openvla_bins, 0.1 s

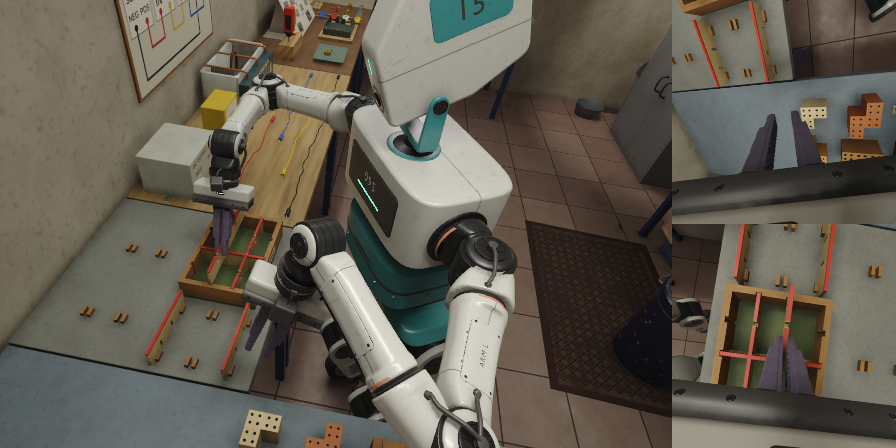R -277 60 1050, -14 91 39, -98 -18 5, 5. L -129 206 742, -40 70 58, 90 40 14, 22. Base. Camera 1733, 9 -72 -69

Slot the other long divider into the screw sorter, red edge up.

128 130 130 128 128 128 0 128 128 128 128 128 128 44 128 128 128
